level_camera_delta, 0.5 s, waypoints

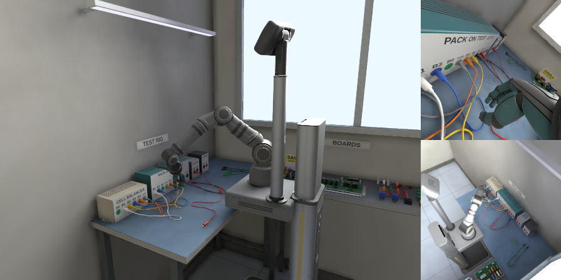R -174 535 1285, -12 99 -1, 49 7 87, 18, tips 13 24 104, 18 54 105, 4 55 105. Base. Camera 625, 0 22 98, 100 2 0

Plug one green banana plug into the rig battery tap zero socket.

R614487675502466499502t500499501i500501501m500501501 B500500500
